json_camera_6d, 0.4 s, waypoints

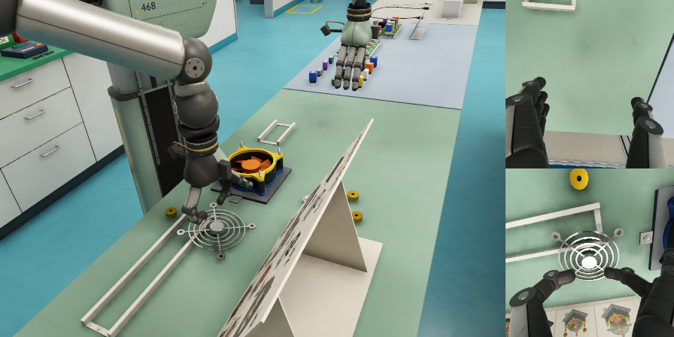R -82 86 827, 7 83 55, 55 -49 67, 39, tips 0 -29 129, 23 102 129, 0 27 131, -23 101 131. L 278 -257 1112, 6 84 53, 46 -50 73, 126, tips 0 75 145, 23 -73 146, 0 -73 147, -23 -73 147. Base. Camera 573, -8 -84 -54
{"right": {"position": [-0.082, 0.086, 0.827], "rotation": [-0.830, -0.257, 0.495, 0.553, -0.489, 0.674], "gripper": 0.039, "thumb": [0.000, -0.029, 0.129], "index": [0.023, 0.102, 0.129], "middle": [0.000, 0.027, 0.131], "ring": [-0.023, 0.101, 0.131]}, "left": {"position": [0.278, -0.257, 1.112], "rotation": [-0.883, -0.203, 0.422, 0.464, -0.498, 0.732], "gripper": 0.126, "thumb": [0.000, 0.075, 0.145], "index": [0.023, -0.073, 0.146], "middle": [0.000, -0.073, 0.147], "ring": [-0.023, -0.073, 0.147]}, "base": [0.000, 0.000, 0.000]}

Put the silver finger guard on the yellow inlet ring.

{"right": {"position": [-0.080, 0.088, 0.828], "rotation": [-0.829, -0.280, 0.484, 0.557, -0.483, 0.675], "gripper": 0.039, "thumb": [0.000, -0.029, 0.129], "index": [0.023, 0.102, 0.129], "middle": [0.000, 0.027, 0.131], "ring": [-0.023, 0.103, 0.129]}, "left": {"position": [0.278, -0.257, 1.113], "rotation": [-0.884, -0.202, 0.422, 0.464, -0.498, 0.733], "gripper": 0.126, "thumb": [0.000, 0.074, 0.145], "index": [0.023, -0.072, 0.146], "middle": [0.000, -0.074, 0.147], "ring": [-0.023, -0.072, 0.147]}, "base": [0.000, 0.000, 0.000]}
